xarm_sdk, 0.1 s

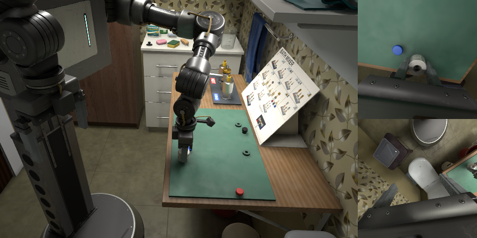R 351 -260 1210, 0 0 -100, 0 100 0, 110. L 471 107 919, 0 0 -100, 43 -90 0, 41. Base. Camera 740 -531 1561, -34 74 -58, 90 44 4
right.set_servo_cartesian([350.6, -260.1, 1210.0, 180.0, -0.1, 180.0])
right.set_gripper_position(850)
left.set_servo_cartesian([470.9, 106.9, 919.1, 179.9, 0.0, 25.3])
left.set_gripper_position(314)
base.move(0.0, 0.0, 0.0)

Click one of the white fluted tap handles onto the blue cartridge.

right.set_servo_cartesian([350.4, -259.8, 1210.1, 180.0, 0.0, 180.0])
left.set_servo_cartesian([469.8, 130.2, 938.9, 179.9, 0.1, 25.3])
left.set_gripper_position(245)
